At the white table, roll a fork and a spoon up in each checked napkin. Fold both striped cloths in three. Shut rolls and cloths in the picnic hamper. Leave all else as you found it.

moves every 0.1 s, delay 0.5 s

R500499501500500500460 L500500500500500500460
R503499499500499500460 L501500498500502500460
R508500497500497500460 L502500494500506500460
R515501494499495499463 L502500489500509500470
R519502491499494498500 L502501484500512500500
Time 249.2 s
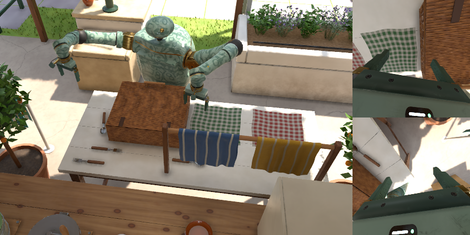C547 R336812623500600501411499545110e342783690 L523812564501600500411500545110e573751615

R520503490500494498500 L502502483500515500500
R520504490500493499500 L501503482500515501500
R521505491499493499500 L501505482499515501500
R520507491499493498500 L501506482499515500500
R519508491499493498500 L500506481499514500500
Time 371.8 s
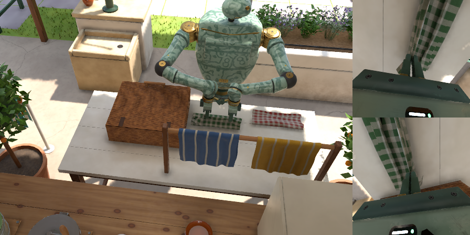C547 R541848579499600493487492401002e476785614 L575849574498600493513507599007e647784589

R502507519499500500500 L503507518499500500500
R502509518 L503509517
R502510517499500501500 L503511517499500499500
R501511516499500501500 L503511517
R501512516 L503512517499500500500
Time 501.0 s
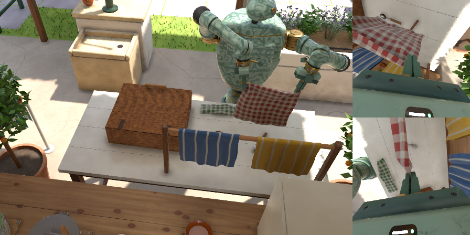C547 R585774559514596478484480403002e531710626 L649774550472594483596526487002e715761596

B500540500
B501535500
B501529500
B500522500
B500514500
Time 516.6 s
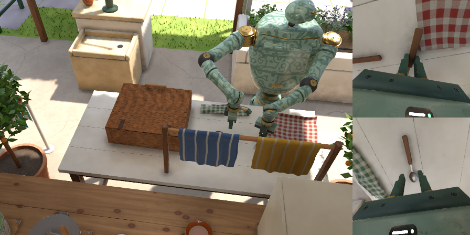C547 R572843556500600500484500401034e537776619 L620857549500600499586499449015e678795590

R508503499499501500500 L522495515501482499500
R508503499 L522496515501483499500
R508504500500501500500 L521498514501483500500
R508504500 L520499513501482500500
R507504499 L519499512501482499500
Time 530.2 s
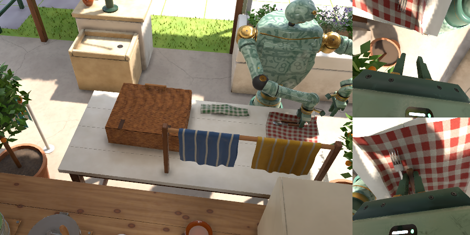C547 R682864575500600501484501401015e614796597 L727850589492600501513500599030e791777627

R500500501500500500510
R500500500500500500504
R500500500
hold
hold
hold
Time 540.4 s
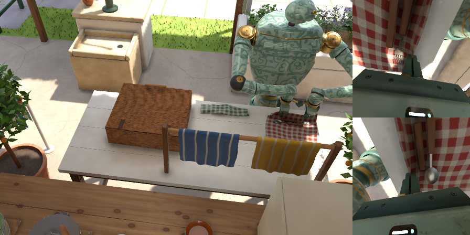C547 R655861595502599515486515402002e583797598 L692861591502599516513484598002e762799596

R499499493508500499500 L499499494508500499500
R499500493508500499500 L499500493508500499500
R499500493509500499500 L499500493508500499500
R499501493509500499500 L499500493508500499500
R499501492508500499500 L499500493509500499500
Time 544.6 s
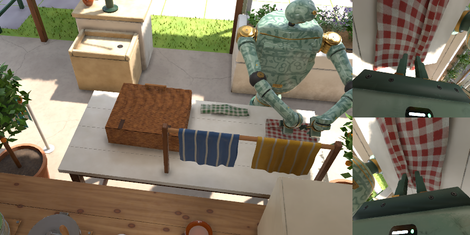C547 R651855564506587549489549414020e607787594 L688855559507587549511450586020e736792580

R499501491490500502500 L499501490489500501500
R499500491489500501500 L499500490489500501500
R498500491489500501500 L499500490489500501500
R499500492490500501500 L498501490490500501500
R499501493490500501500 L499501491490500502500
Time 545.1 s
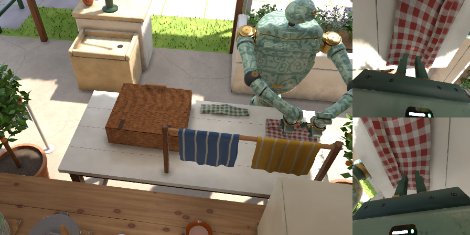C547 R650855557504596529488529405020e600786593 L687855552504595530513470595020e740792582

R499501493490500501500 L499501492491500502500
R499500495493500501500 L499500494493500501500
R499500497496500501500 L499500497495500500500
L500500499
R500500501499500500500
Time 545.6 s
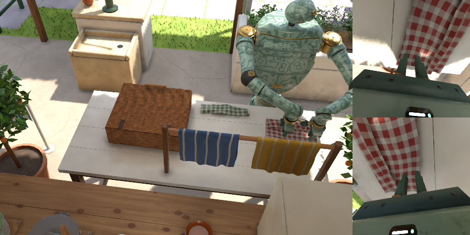C547 R650856552501600510487510401020e595785592 L686856546501599510514490599020e743793583

hold
hold
R500503500500500500517 L500503500500499500517
R500506500 L500507499
R500510501 L500510499
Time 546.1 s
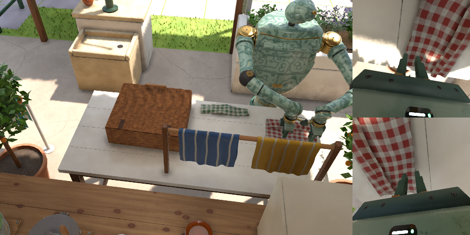C547 R649856550500600500487500401020e593785592 L686856544500600500514500599020e745794584

R500513501 L499512499
R500514501500501500500 L499513499499500500500
R500512501 L500512498
R500509501 L500509498
R500506500 L500506499
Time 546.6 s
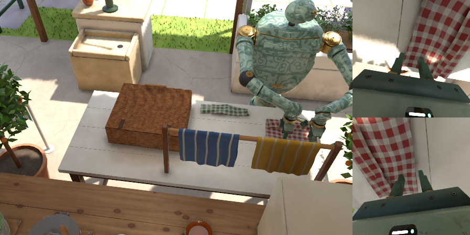C547 R649858550500600500487500401037e593786593 L686858543500600501513499599037e745795585

hold
hold
hold
R500500500 L500500501
R500501500 L500501501
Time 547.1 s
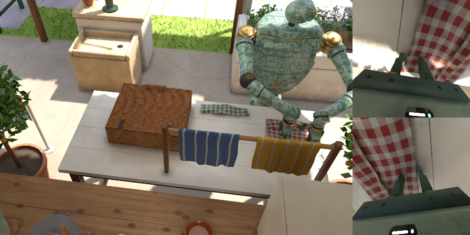C547 R649865550500600500487500401037e594790594 L686865542500600500513500599037e743799585

R500502501 L500502500
R500503501 L500502500
R500503501 L500502500
R500503501 L500503501
R500503500
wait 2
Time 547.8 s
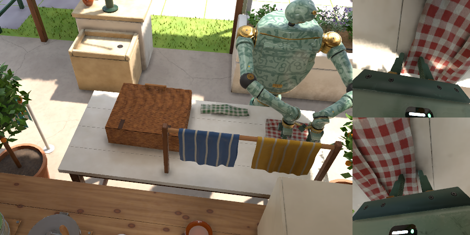C547 R649866550500600500487500401037e595790594 L686866542500600500513500599037e743799586

R500503500500500500497 L500503500500500500497
hold
R500502500 L500502500500500500497
R500502500500500500497
L500502500499500501497
R500502500500500500497
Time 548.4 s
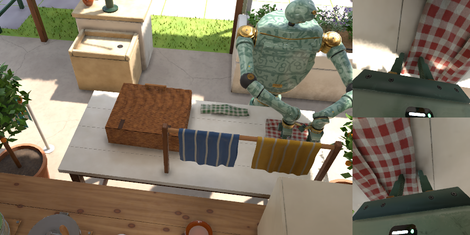C547 R649866550500600500487500401037e595791594 L686866542500600500513500599037e743799586

L500502500500500500497
R500503500499500500497
L500502500500500500497
R500503500500500500497
L500503500500500500497
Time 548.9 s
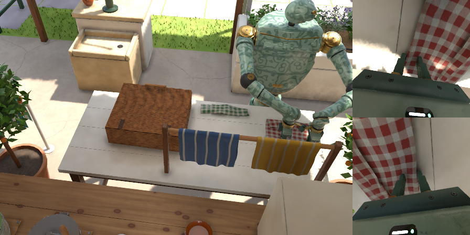C547 R650866550500600501486501401031e595791594 L686866542500600500513500599029e743800586

R499502499500500500497
L500502499499500500497
R500503499499500500497
R500503500 L500502500500500500497
R499503500500500500497
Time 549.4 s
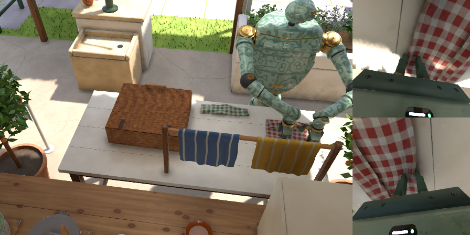C547 R650866550500600500486500401023e595791594 L686866542500600500513500599023e743800586

L500503500500500500497
R500502500500500500497
L500502500500500500497
R500503500500500500497
L500502499500500500497
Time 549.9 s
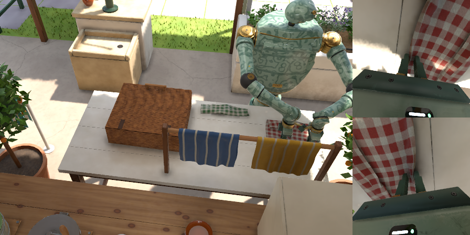C547 R650866550500600500486500401017e595791594 L685866542500600500513500599015e743800586

R499503500500500500497
L500503500
R499503500
hold
L500502500
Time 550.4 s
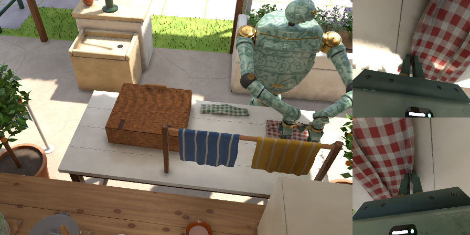C547 R650866550500600500486500401009e595791594 L685866542500600500513500599008e743799586

R500502500500500500497
hold
R499503500
R499503500500500500508 L501503500
hold
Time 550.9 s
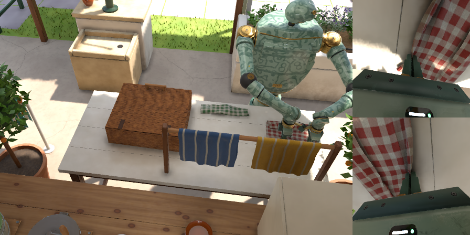C547 R650866550500600500486500401003e595791594 L685866542500600500512500599003e742800586

hold
L500502500
hold
hold
hold
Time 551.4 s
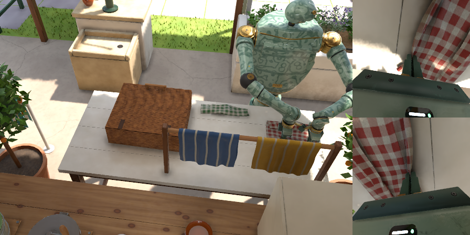C547 R650866550500600500486500401002e595791594 L685866542500600500513500599003e742800586

R500498500500499501506 L501497500500500500497
R500492501 L501491501
R500485504 L501483503499501501500
R500480507499500500500 L501479507499501501506
R500480509498500500500 L502479510499500500500
R500483510 L502481513498500500500
R501486512498500501500 L503484516
R502487515498500501500 L503486518498500500500
R502489517498500501500 L503488520498500500500
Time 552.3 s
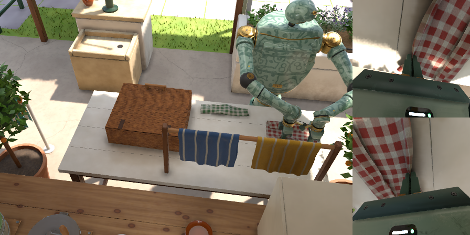C547 R650863551500600500487500401002e594789593 L686862543499600500513500599002e744798585

R501492518498500500500 L503491521498500500500
R502494519498500500500 L503494522498500500500
R502495520498500501500 L503496522
R502496521498500501500 L503497522499500500500
R502497521498500500500 L503498523498500500500
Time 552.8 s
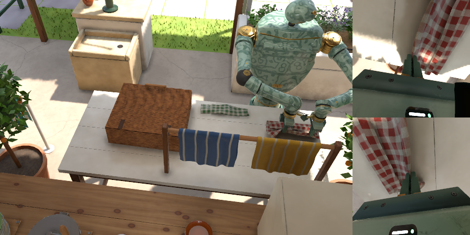C547 R651854557499600496487496401002e588783593 L687852550499600496513505599003e751793587

R502499521499500500500 L503499523498500500500
R502500521499500501500 L503500523498500500500
R502503520498500501500 L503503522
R502506518 L504507521499500500500
R502509517499500500500 L503510520499500500500
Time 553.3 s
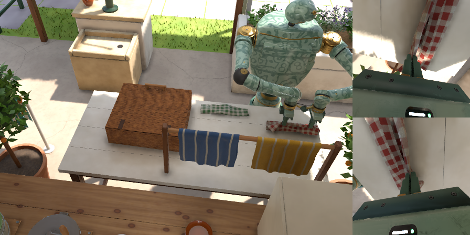C547 R652850567498600491487491401002e584782593 L688849562498600492513508599003e758791590

R502510517499500500500 L503512519499500500500
R502511516499500500500 L503513518498500500500
R502512516499500501500 L503514518
R502513516498500501500 L502515517499500499500
R501514515 L502516517499500499500
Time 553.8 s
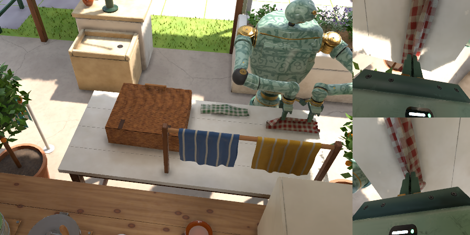C547 R653851578498599488487488402002e583783593 L690850574498599488513512598003e763792593

R501514514 L502516516499500500500
R502513513 L502514514
R501510511 L502510511
R500506507499500500500 L502506508
R500503504 L501503504
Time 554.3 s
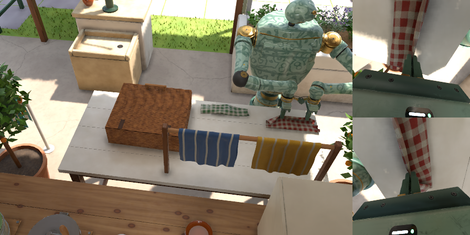C547 R654858586497599485487485402002e585788594 L691857584498599486513515598003e765797597

hold
hold
R499500500
R499500500500500500513 L500500500499500500513
hold
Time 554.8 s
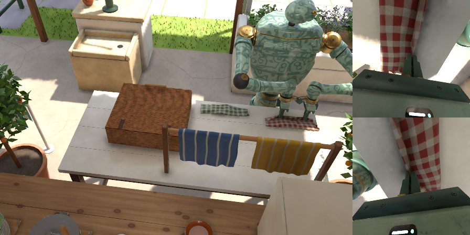C547 R655864592498599484487484402002e586792595 L692864590497599485513516598003e766801601

hold
hold
hold
hold
hold
R501499503502500500500 L500499504502500499500
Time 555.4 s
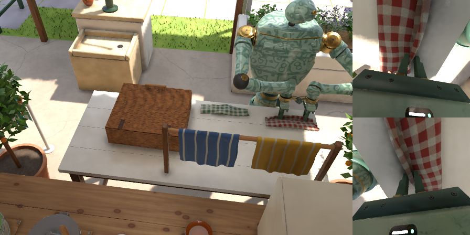C547 R655864593498599484487484402015e586792595 L692864591497599484513516598016e766801601

R502498507504500499500 L501498508504500499500
R502497513506500499500 L501497513506500499500
R502496518507500499500 L502496516507500499500
R502493517507500499500 L502493516507500499500
R501490512506500499500 L502489512507500499500
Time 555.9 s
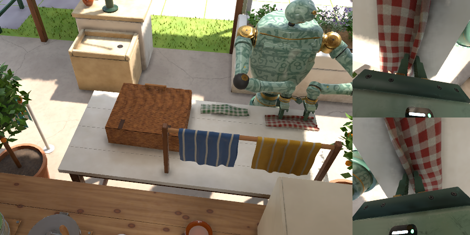C547 R655864593498599484487484402015e586792595 L692864591497599484513516598016e766801601

R500485506504500499500 L500485504505500499500
R500482499503500499500 L499482497503500499500
R499483493502500500500 L498483491
R499485489 L498485486501500500500
R498489487 L498488483
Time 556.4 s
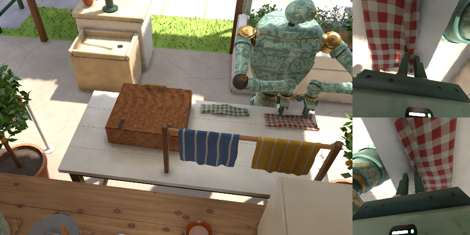C547 R656862600499600496487496401015e585794596 L693862598499600496513504599016e766800600

R498492487 L498492484
R498495490 L498495487
R499497493 L498497492
R500499497 L499499496
hold
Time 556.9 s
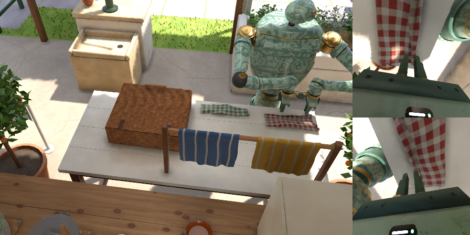C547 R656853597500600500487500401015e584789595 L692853594500600500513500599016e765794596

hold
hold
R491496501500500500534 L498499497500500500540
R480493500 L496497494500499500540
R469489499 L492497491500499500531
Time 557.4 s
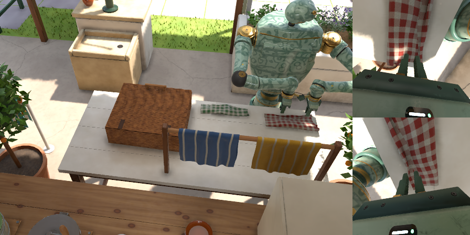C547 R655852593500600500487500401015e583787594 L692852589500600500513500599016e764792594

R462486499 L490497490
R461483497499500500500e463481510 L488498490
R462482495498500501500 L487499490
R462480492496500501500 L484501492
R463479490496500501500 L481502493499500501500
R464478489496500501500 L480503494
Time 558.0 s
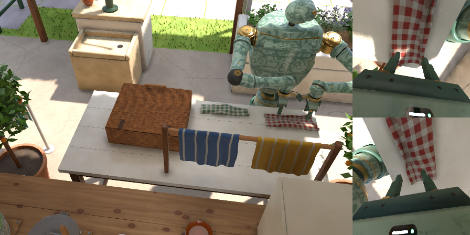C547 R647849593500600500487500401049e575785596 L690851586500600500512500599061e762792593

R466477487495500501500 L480504495
R469475484495500501500 L482505496500500500500
R471474482495500502500 L485506496e485509497
R473473480493500502500 L489508497
R475472479492500501500 L493510499
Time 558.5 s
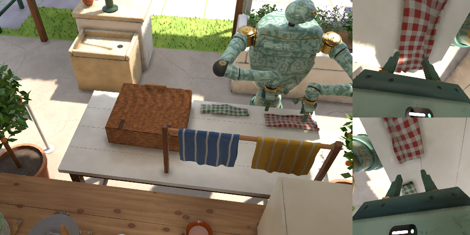C547 R626839589500600495487495401049e555775603 L682851581500600500513500599061e754793588

R478470477491500501500 L495512499
R480469475491500502500 L496514499
R483470474491500502500 L498516499
R486473476492501501500 L499516499
R490479482494501501500 L499512500
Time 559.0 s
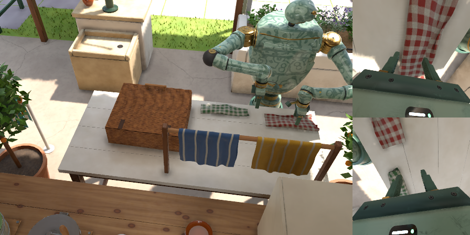C547 R610826581498599486487486402049e542765614 L673854578500600500513500599061e745797585

R495486488496500501500 L499507501
R498493494 L500503501
hold
L500500500
hold
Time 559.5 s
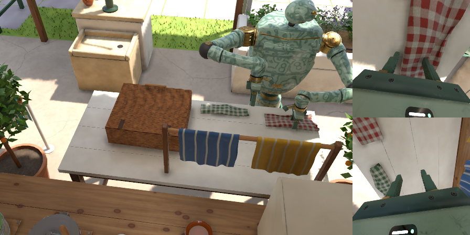C547 R599809566496595469487469406049e537757620 L671863578500600500513500599061e743802587

hold
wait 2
L500501501
L500502501
L500503500
L500503500
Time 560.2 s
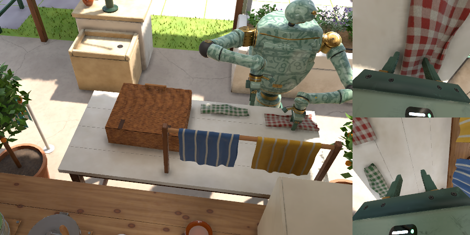C547 R597805563496594466488466407049e537756620 L671865578500600500513500599061e742803587

L500503500
hold
hold
L501503500499500500460
L501503501499500500460
L500503500499500500460
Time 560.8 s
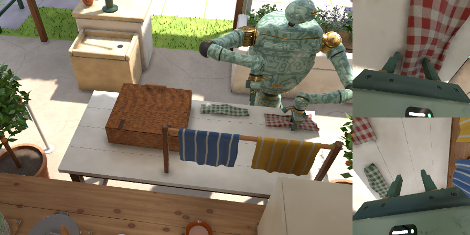C547 R597805563496594466488466407049e537756620 L670866578500600500513500599061e742804587

L501504500500500500490
L501503500500499500490
L501503501500499500490
hold
hold
hold
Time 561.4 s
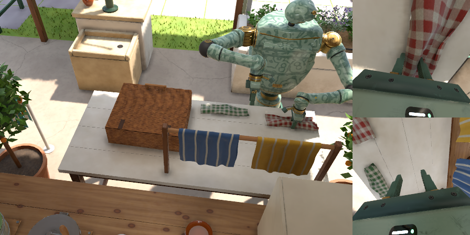C547 R597805563496594466488466407049e537756620 L670865578500600500513500599032e742803587

L501502500
hold
hold
L500503501
hold
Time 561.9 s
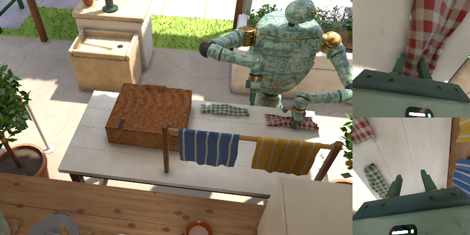C547 R597805563496594466488466407049e537756620 L670865578500600500513500599032e742803587

hold
hold
L501499501500500500504
L501494501
L500488501500501499500
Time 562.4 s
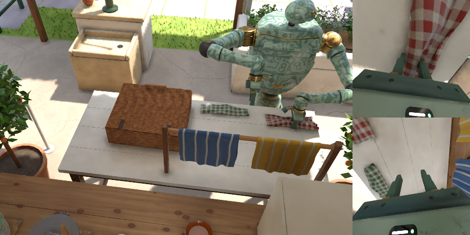C547 R597805563496594466488466407049e537756620 L670865578500600500512500599032e742803587

L498483502
L494483504
L490485504
L488488504
L487489504
L485490504
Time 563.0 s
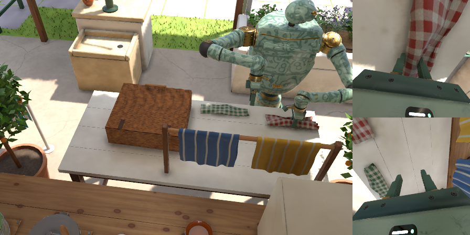C547 R597805563496594466488466407049e537756620 L670862578500600500513500599031e742802586

L484491504
L484493504
L484493504
L485495504
L486496503
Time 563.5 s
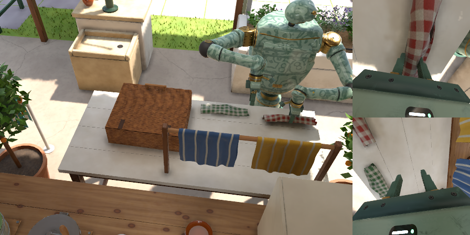C547 R597805563496594466488466407049e537756620 L664855580501600500513500599031e738797583

L489497503
L492498502
hold
hold
hold
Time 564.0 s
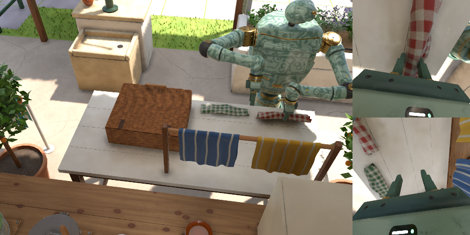C547 R597805563496594466488466407049e538756620 L656851582501600500513500599031e729795580

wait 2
L498503500
L497506500
L496509501
L497512502500500501500
L499512506e501513505
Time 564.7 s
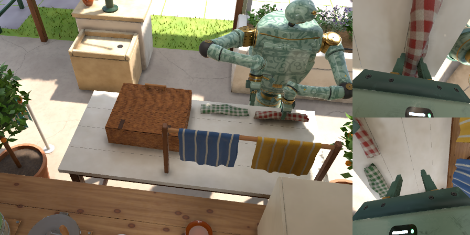C547 R597805563496594466488466407049e537756620 L653851582500600500513500599031e725794579

L501509510e502511505
L502508512
L502508513
L502508514
L502507513
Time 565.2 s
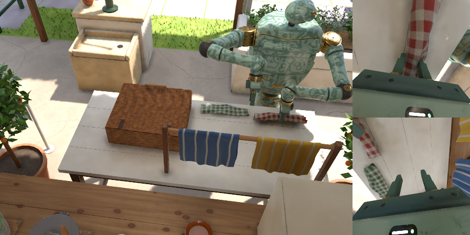C547 R597805563496594466488466407049e537756620 L651855583500600500513500599031e724797580

L502507513
L502506513
L502506513
L502505513
L502503510
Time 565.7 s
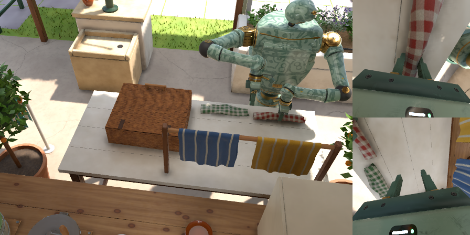C547 R597805563496594466488466407049e537756620 L652860589500600500513500599031e725802582

L501501506
hold
L500500501
hold
hold
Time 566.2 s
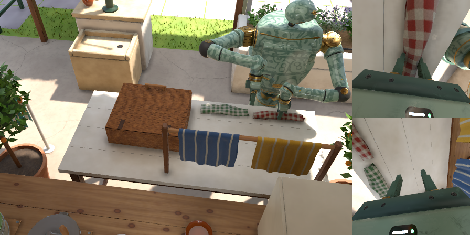C547 R597805563496594466488466407049e537756620 L653864596499600500513500599031e725805584

L500500501500500500519
hold
hold
hold
hold
hold
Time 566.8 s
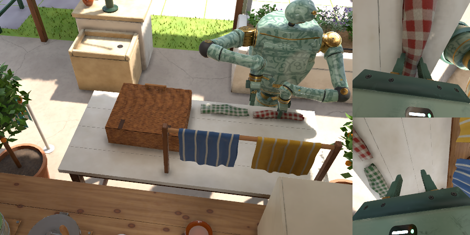C547 R597805563496594466488466407049e537756620 L653864597499600500513500599032e725805584

hold
R500498499 L501488500
R500497498 L501476500
R500495496499500500500 L501465498499500500500
R501493494498500500500 L501458494497500500500e498470487
R505492491496500500500 L505457486495500500500e503468489
R509491490496500501500 L509459478493500500500e509468491
